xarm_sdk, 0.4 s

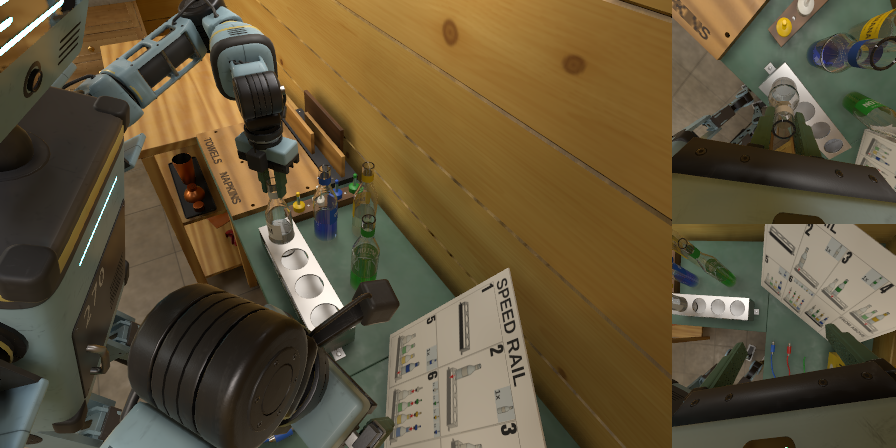R 451 -261 1188, 34 25 -91, 60 -80 0, 110. L 376 199 1052, 2 0 -100, 83 -56 2, 27. Base. Camera 429 -407 1578, 9 68 -73, 99 -12 1
right.set_servo_cartesian([451.3, -261.5, 1188.3, 179.8, -25.0, 36.6])
right.set_gripper_position(850)
left.set_servo_cartesian([376.1, 198.5, 1052.1, 179.1, -0.3, 55.9])
left.set_gripper_position(206)
base.move(0.0, 0.0, 0.0)

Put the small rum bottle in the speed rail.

right.set_servo_cartesian([451.0, -261.6, 1187.5, 179.9, -25.0, 36.6])
left.set_servo_cartesian([375.8, 198.6, 1047.2, 179.2, -0.3, 55.9])
left.set_gripper_position(3)
base.move(0.0, -0.1, 0.0)
